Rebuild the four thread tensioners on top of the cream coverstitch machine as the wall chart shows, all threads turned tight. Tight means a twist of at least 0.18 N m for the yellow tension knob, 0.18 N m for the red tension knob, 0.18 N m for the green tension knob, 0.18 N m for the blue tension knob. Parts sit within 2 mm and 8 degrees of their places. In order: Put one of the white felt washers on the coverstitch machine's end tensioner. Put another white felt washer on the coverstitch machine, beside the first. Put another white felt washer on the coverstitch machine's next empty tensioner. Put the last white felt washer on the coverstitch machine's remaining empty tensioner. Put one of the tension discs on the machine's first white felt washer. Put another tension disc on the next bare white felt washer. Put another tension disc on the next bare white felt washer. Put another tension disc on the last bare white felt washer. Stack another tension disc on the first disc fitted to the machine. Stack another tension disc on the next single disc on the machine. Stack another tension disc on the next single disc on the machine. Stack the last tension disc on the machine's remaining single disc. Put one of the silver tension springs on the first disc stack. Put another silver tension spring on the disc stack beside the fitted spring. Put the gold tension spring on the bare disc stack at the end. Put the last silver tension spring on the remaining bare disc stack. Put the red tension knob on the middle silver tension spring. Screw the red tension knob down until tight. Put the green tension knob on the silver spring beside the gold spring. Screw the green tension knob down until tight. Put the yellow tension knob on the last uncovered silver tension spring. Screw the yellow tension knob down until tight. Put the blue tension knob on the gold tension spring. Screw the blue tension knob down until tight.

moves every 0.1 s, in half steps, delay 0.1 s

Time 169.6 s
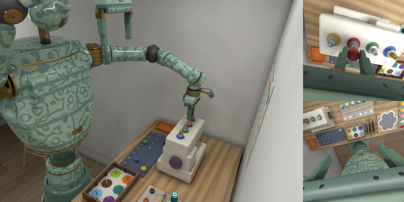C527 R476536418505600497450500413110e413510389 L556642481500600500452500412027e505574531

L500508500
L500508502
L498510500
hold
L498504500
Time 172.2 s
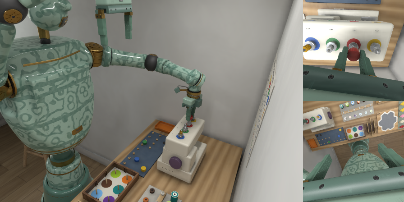C527 R476536418505600497450500413110e413510389 L556644481500600500572500569027e504587530

hold
hold
hold
L498502498500502500510
L498502498500502500509
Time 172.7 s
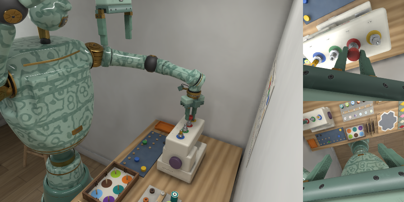C527 R476536418505600497450500413110e413510389 L556644481500600500590500544027e504588530

L498502500500500498500
hold
L500498502498490500500
L500498502498476500500
L498498500500452500500e502488504
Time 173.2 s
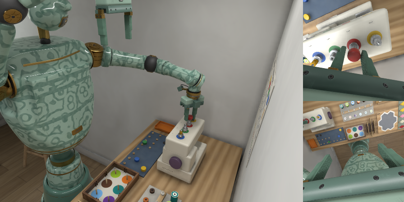C527 R475536418505600497450500413110e413510389 L556644481500600500586500551036e504588531

L498498500500420500500
L500498500500400502500
L500498502500392502500
L498498500500392502500
L498500500500394502500
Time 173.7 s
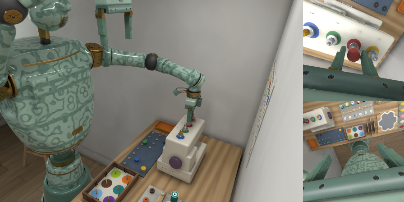C527 R476536418505600497450500413110e413510389 L556644481500600500527500596036e504585531

L498500500500392500500
L500498500500392500500e502482500
L500498500500392502500
L500498500500394502500
L498500502500392502500
